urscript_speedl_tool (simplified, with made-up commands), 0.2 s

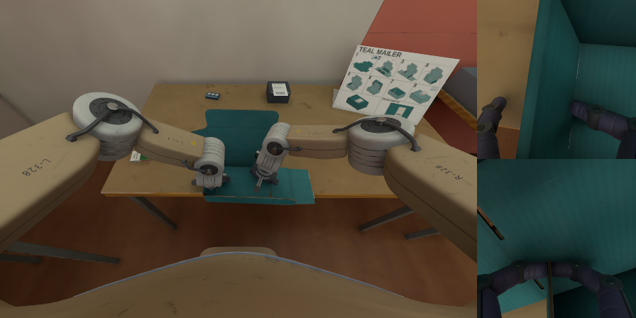R 94 635 344, 0 97 24, -89 -11 44, 0, tips 0 -17 124, 0 -1 126. L -107 619 320, -13 92 38, 99 9 13, 78, tips 0 23 130, 0 -72 147. Base. Head 0 55. Camera 633, 0 82 57, 100 0 0

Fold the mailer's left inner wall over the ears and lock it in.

right: speedl(in_tool([0.000, 0.000, 0.000, 0.00, 0.00, 0.00]), a=5)
right: rq_move(255)
right: set_thumb([0.000, 0.000, 0.000])
right: set_index([0.000, 0.000, 0.000])
left: speedl(in_tool([0.069, 0.018, 0.048, 0.05, 0.18, 0.51]), a=5)
left: rq_move(98)
left: set_thumb([0.000, 0.000, 0.000])
left: set_index([0.000, 0.000, 0.000])
set_base([0.000, 0.000, 0.00])
set_head([0.00, 0.00])
